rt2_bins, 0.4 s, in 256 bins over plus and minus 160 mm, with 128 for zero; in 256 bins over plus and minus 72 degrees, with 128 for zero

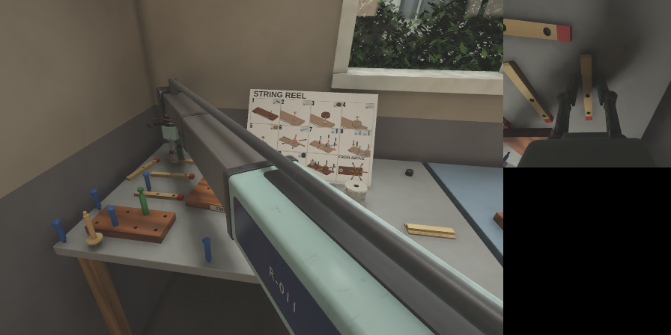R 604 -849 20, 0 0 -100, -11 -99 0, 33. Base. Camera 192 23 494, 13 -86 -49, -99 -15 0

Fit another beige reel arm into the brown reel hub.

0 128 128 128 128 128 128 234 128 128 128
